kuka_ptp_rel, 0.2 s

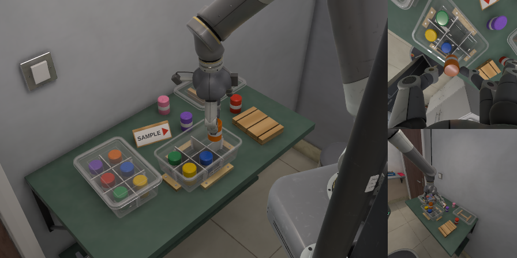R joints -37 16 -11 120 -14 53 39, 451 191 185, -1 -6 -100, 90 -43 2, 37, tips 0 -33 175, 30 119 162, 0 27 178, -30 114 165. Torso joints 849. Base. Camera -369 475 930, 72 -20 -67, -28 -96 -2

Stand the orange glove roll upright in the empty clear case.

PTP_REL {A1 3.08, A2 2.52, A3 0.03, A4 0.32, A5 0.95, A6 -3.81, A7 -6.74}
GRIP(21.9)
